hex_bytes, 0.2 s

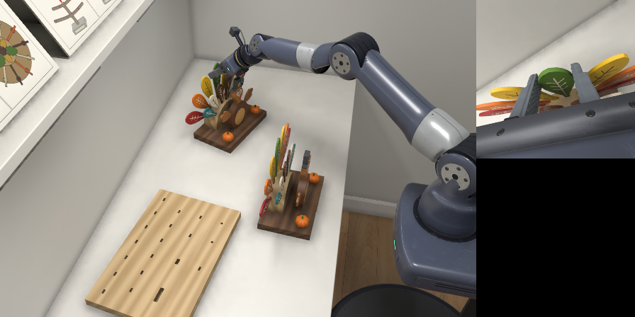R -73 884 1381, -65 63 41, 54 1 84, 43. Base. Camera 1096, 0 68 74, 100 0 0

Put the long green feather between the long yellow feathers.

7F6802805800800800B62800800800
